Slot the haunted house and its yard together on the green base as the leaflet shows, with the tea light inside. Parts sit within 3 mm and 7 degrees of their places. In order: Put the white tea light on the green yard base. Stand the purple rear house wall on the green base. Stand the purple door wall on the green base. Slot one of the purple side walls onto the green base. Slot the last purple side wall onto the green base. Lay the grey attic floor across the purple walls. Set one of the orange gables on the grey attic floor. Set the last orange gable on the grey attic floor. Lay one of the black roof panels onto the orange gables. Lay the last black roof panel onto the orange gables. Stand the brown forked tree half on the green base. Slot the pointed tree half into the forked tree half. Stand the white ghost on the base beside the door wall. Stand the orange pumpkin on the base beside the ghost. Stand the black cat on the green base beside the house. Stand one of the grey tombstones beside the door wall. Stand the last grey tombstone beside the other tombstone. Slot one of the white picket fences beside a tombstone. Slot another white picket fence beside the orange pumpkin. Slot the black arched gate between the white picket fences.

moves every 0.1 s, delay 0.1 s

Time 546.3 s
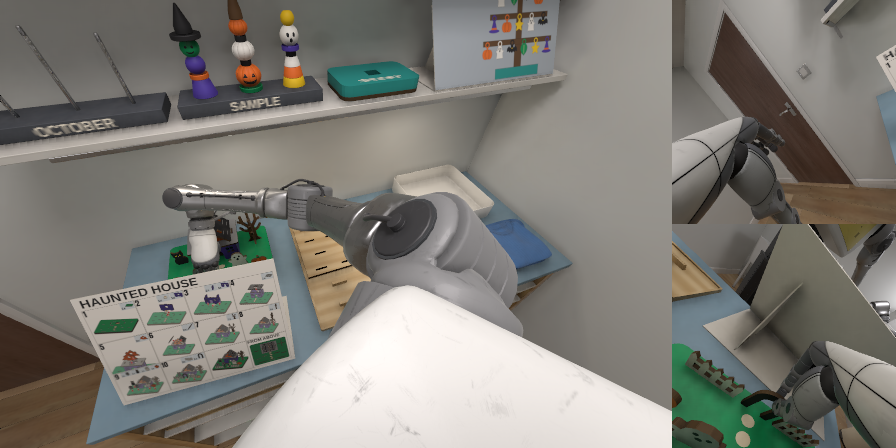C547 R409668354485598489530494405000t517539634i518558636m507549568r489547560e485601357 L353632217461589525575546453104t509510633i525388635m506387635r489387631e431613115 E442547

hold
Rt499496500i499505499m500500501
R502497500t499491501i499512500m500500502r500498505
R502491500t498490501i498512500m500498507
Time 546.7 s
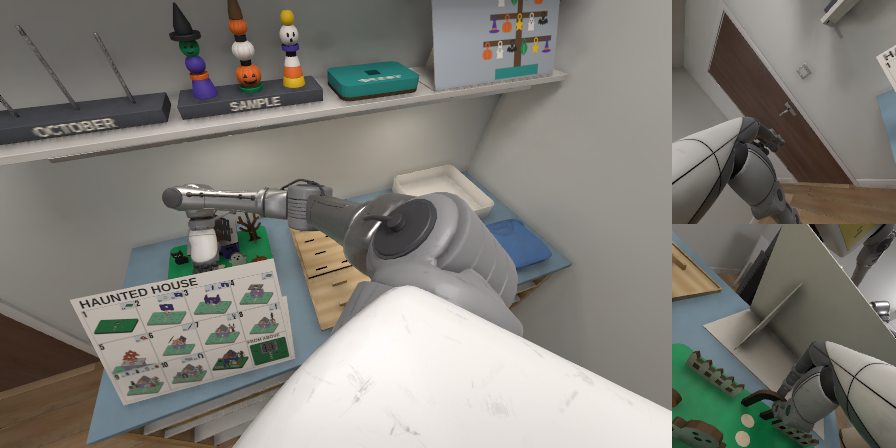C547 R409668354485598489530494405000t517538633i518560635m507549568r489547560e485601357 L353632217461589525575546453104t509510633i525388635m506387635r489387631e432613115 E442547

R502482500t499495501i499507501m500499505r500499506
R508479501500501500500m500499507r500499506
R518483502499505499500m499500506r500499505
R530489503499509498500m499500506r500499504
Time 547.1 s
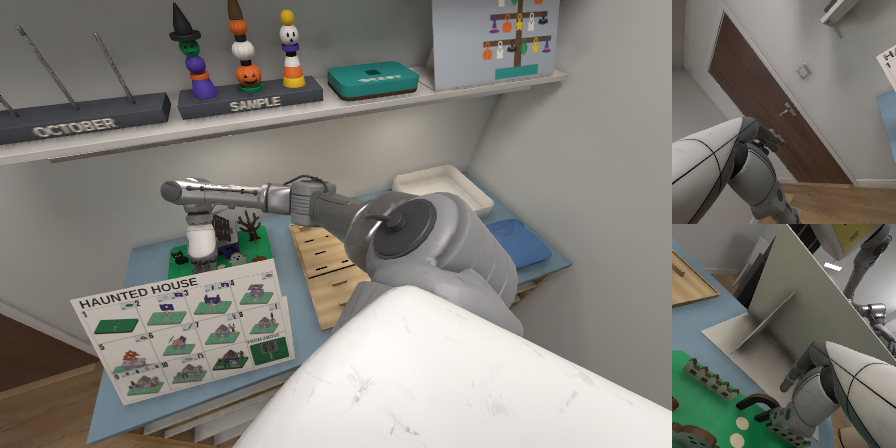C547 R410662354485598489529494405014t515529634i516572636m507547574r489545567e488600359 L353632217461589525575546453104t509510633i525388635m506387635r489387631e432613115 E442547

R541493504499513497500m500500502
R549494506499516496500m500500501
R552495506499517496500m500500501e560498512
R552495505499517496500
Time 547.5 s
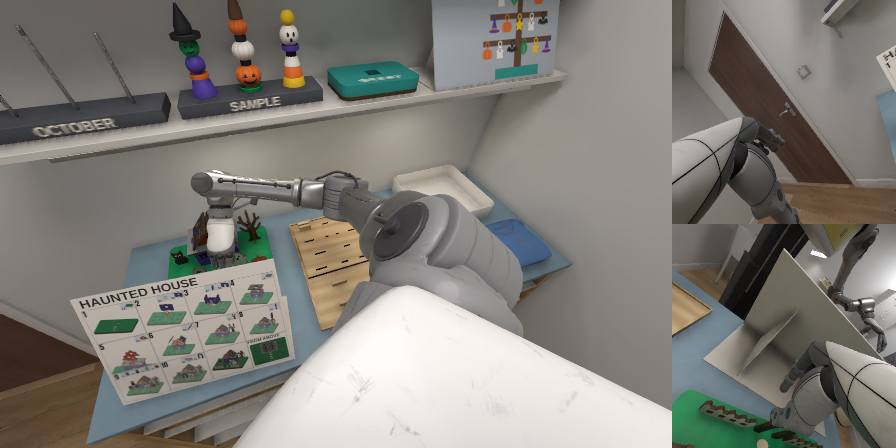C547 R425658356487599492511493401013t515530634i516571636m507547579r489544571e509601365 L353632217461589525575546453104t509510633i525388635m506387635r489387631e432613114 E442547

R552495505499518496500
R551495506499518496500
R550494507500517496500
R549493509501517496500
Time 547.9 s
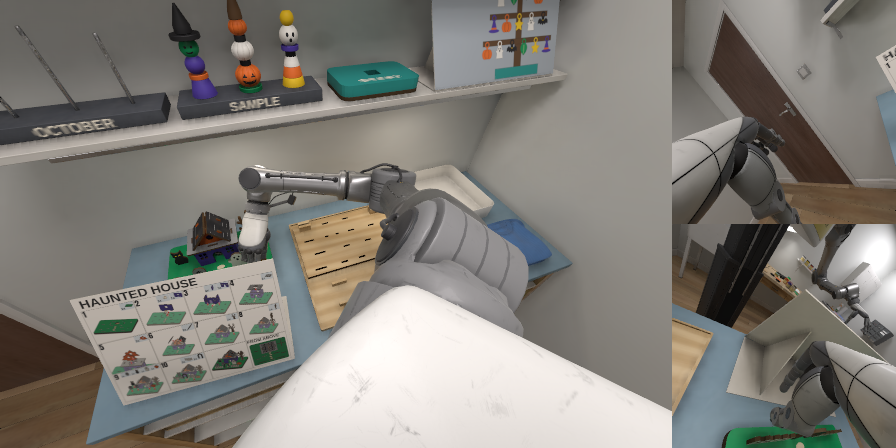C547 R447656359491599494484493402013t515530634i516571636m507547580r489544571e536598368 L353632217461589525575546453104t509510633i525388635m506387635r489387631e431613114 E442547

R548492510501517496500
R547491511500517496500
R547490512500517496500
R546489514501517497500
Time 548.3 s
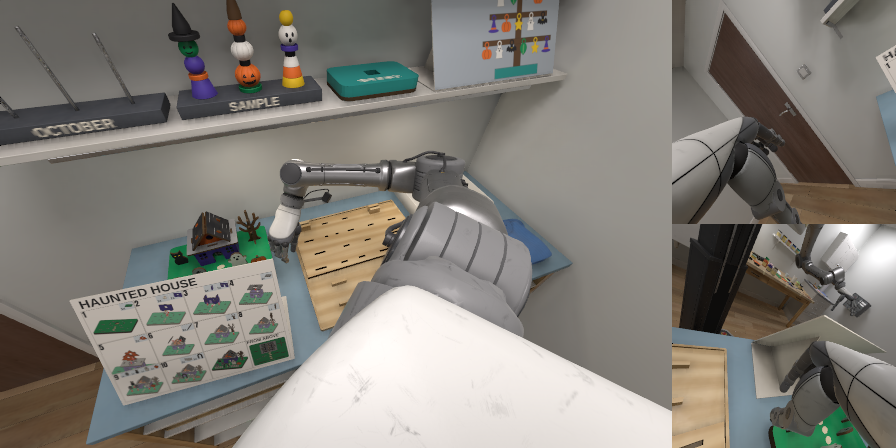C547 R468653363496600498459496409013t515530634i516571636m507547580r489544571e559588366 L352632217461589525575546453104t509510633i525388635m506387635r489387631e431613115 E442547

R546489515501517498500
R545489515501517498500
R544489515501517498500
R539492513501515499500
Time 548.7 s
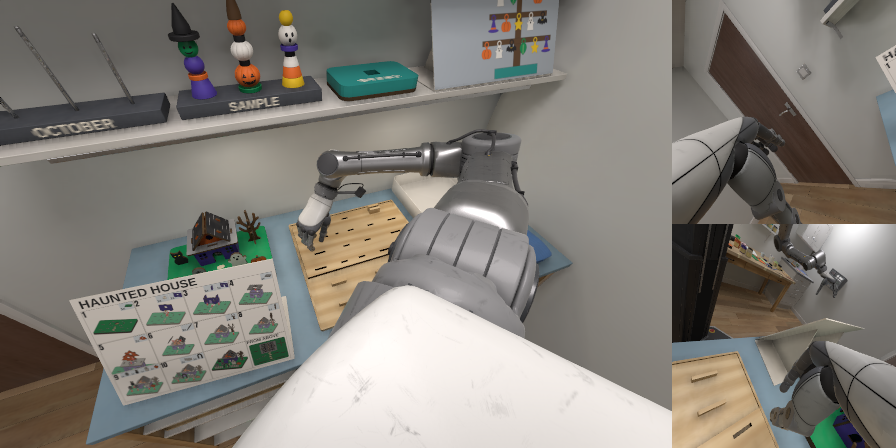C547 R487648370499600500437499422013t515530634i516571636m507547580r489544571e578572362 L352632217461589525575546453104t509510633i525388635m506387635r489387631e431613115 E442547

R531497510500511500500e521478488
R519501507500507500500
R508501503
R502500500500501499500
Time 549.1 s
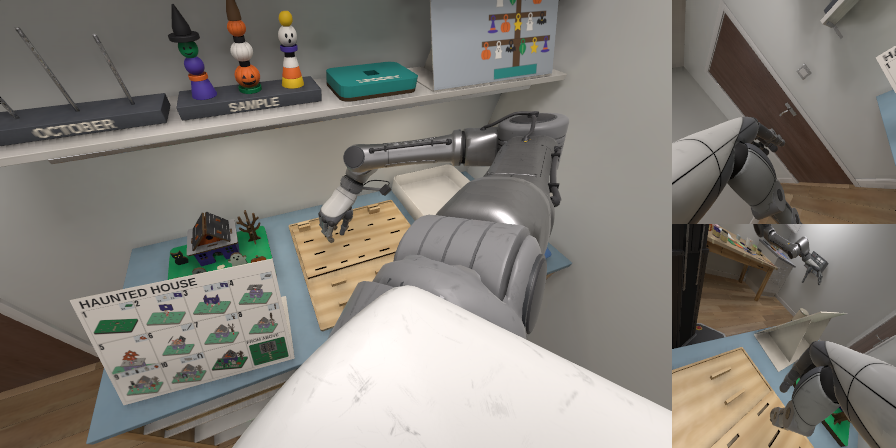C547 R500647375499600500424500435013t515530634i516571636m507547580r489544571e587562356 L352632217461589525575546453104t509510633i525388635m506387635r489387631e430614115 E442547

hold
hold
hold
hold
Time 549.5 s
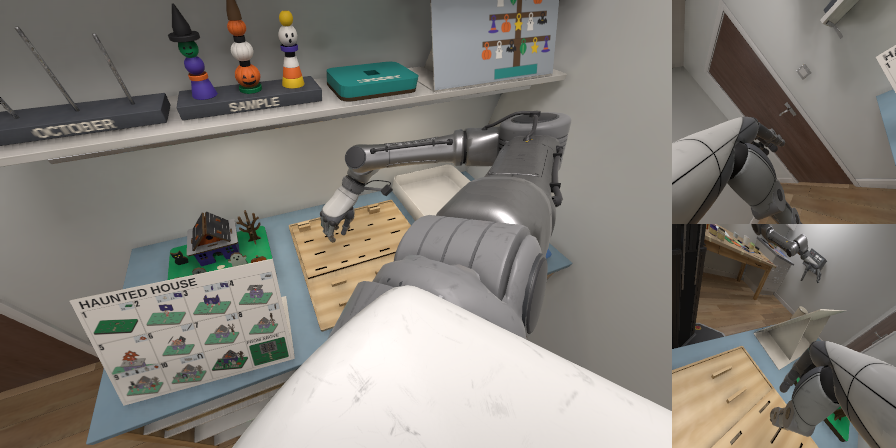C547 R501647375500600500424500435013t515530634i516571636m507547580r489544571e588562356 L352632217461589525575546453104t509510633i525388635m506387635r489387631e431614115 E442547

hold
hold
hold
hold
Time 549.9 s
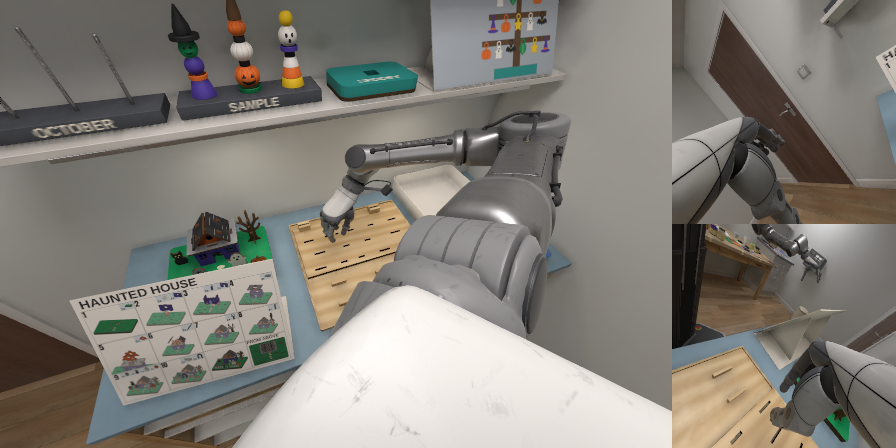C547 R501647375500600500424500435013t515530634i516571636m507547580r489544571e588562356 L352632217461589525575546453104t509510633i525388635m506387635r489387631e430614115 E442547

hold
hold
hold
hold
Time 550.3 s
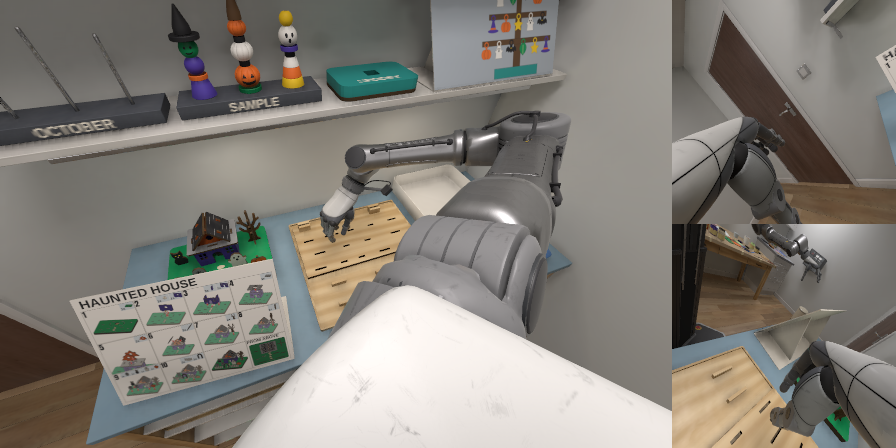C547 R501647375500600500424500435013t515530634i516571636m507547580r489544571e588562356 L352632217461589525575546453104t509510633i525388635m506387635r489387631e430614115 E442547

done
